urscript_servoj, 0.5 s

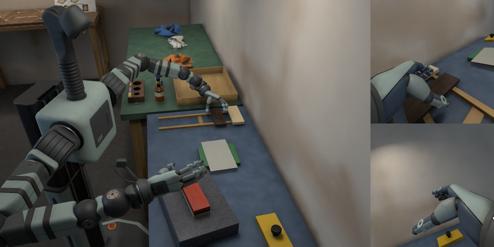R joints 142 91 40 123 -6 -3 -24, 504 -240 314, 36 92 -13, 87 -28 42, 81, tips 13 -10 103, 18 89 104, 3 90 105, -11 90 102. L joints 135 92 28 85 16 -35 -65, 487 446 48, 19 -64 -74, -97 -3 -22, 74, tips 13 4 104, 18 -82 105, 3 -83 105, -11 -82 102. Torso joints 738. Base. Camera 663 -839 874, -21 80 -57, 97 23 -3
servoj([2.4798, 1.5963, 0.7059, 2.1416, -0.0994, -0.0556, -0.4151]) # right
rq_move(0) # right
set_thumb([0.013, -0.010, 0.103]) # right
set_index([0.018, 0.089, 0.104]) # right
set_middle([0.003, 0.090, 0.105]) # right
set_ring([-0.011, 0.090, 0.102]) # right
servoj([2.3488, 1.6016, 0.4909, 1.4867, 0.2807, -0.6053, -1.1352]) # left
rq_move(22) # left
set_thumb([0.013, 0.004, 0.104]) # left
set_index([0.018, -0.082, 0.105]) # left
set_middle([0.003, -0.083, 0.105]) # left
set_ring([-0.011, -0.082, 0.102]) # left
set_torso([0.738])
set_base([0.000, 0.000, 0.0000])

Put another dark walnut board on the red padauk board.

servoj([2.4801, 1.5973, 0.7063, 2.1422, -0.0986, -0.0558, -0.4154]) # right
servoj([2.2497, 1.5198, 0.3933, 1.4479, 0.0293, -0.6231, -1.0232]) # left
set_index([0.018, -0.083, 0.105]) # left
set_ring([-0.011, -0.082, 0.103]) # left
set_base([0.000, 0.000, 0.0004])
